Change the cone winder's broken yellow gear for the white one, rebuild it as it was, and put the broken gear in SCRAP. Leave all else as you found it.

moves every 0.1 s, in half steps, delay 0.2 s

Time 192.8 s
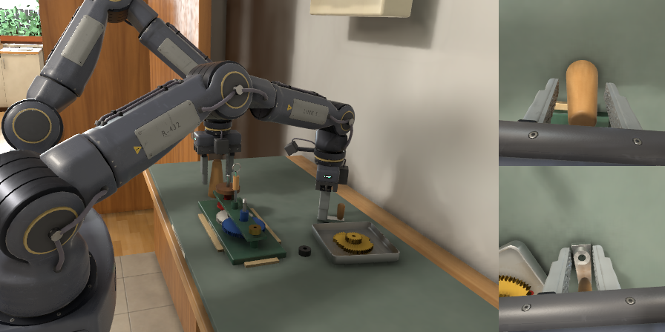C520 R547612479500600500516500599018e488534431 L483605509500600500594500535052e422496506

hold
R499496496500500500494
R499486496
R495474495
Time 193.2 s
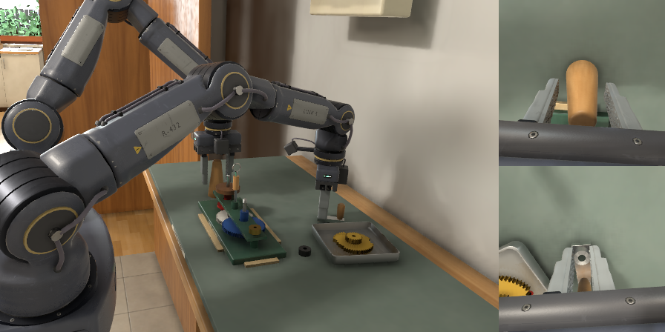C520 R547612479500600500516500599017e488534431 L483605509500600500594500535052e422496506

R478460487
R461448475e461432491
R441442463e446410483
R427446455
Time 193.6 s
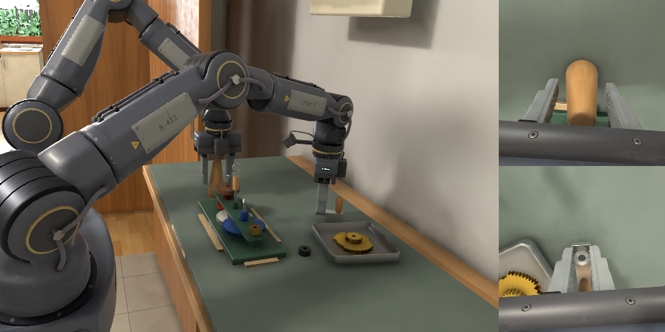C520 R543604477500600500516500599017e484525429 L483605509500600500594500535052e422497506

R419452450
R416454447
R412456446
R414462448
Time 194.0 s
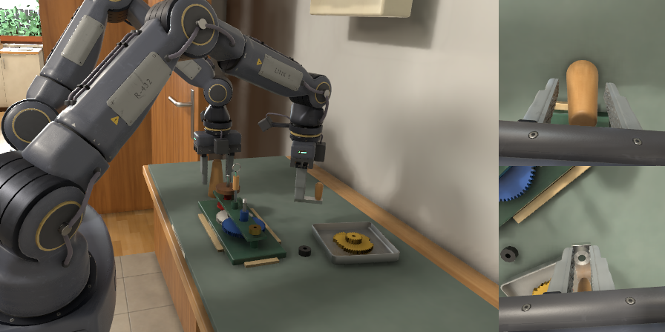C520 R527594468500600500516500599017e470505422 L483605509500600500594500535052e422497506

R419468449
R424474453
R434482459500502500500
R448492468
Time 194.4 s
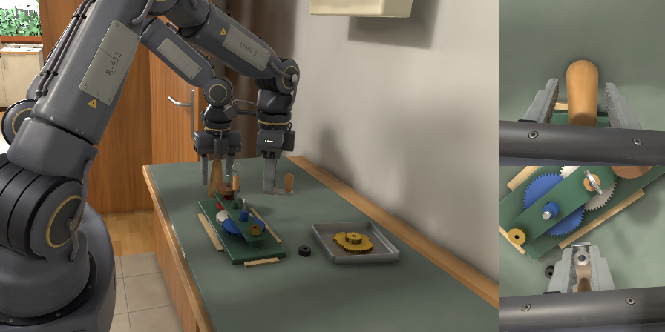C520 R510587458500600500516500599017e458492411 L483605509500600500594500535052e422497506

R465502478
R478508485
R490506492
hold
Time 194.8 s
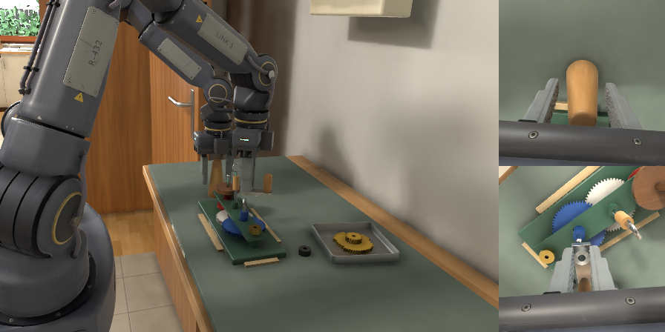C520 R502587453500600500517500599017e453488406 L483605509500600500594500535052e422497506

hold
R500504498498500500500
R500510498496500501500
R498510500494500501500
R498508500
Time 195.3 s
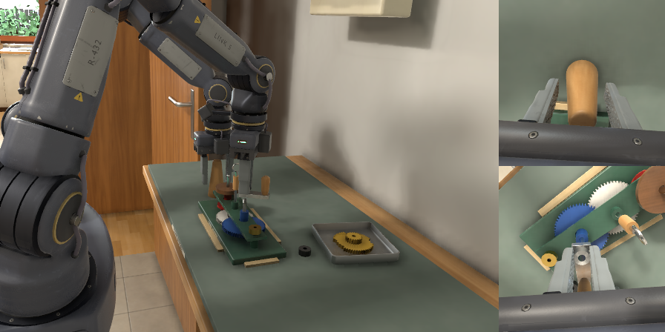C520 R502588453500600499517501599017e453489407 L483605509500600500594500535052e422497506

R498508499498500499500
R500508498498500500500
R500506500
R500504500500500500500
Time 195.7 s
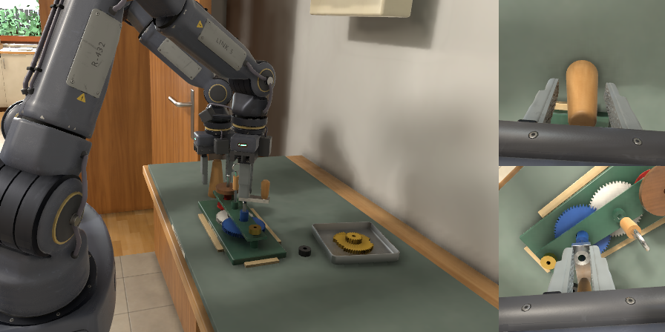C520 R502590453500600496517504598017e454490409 L483605509500600500594500535052e422497506

R498504500
R498506500
R498508500
R498506500
